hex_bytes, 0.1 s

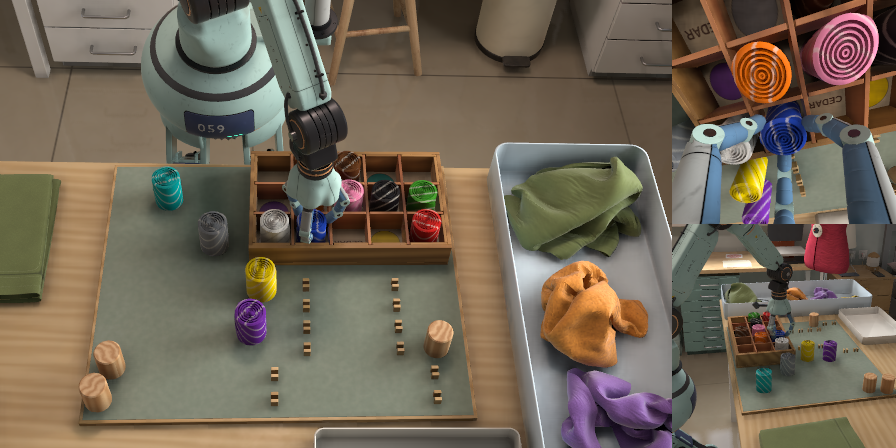R 19 1295 943, 0 100 0, 73 0 -68, 47, tips 0 -32 146, 27 16 146, -27 16 146. Base. Camera 2206, 4 81 59, 100 -5 0

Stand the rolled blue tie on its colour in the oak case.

800800800800800800A468007C980783C81A8087C281C809800800800
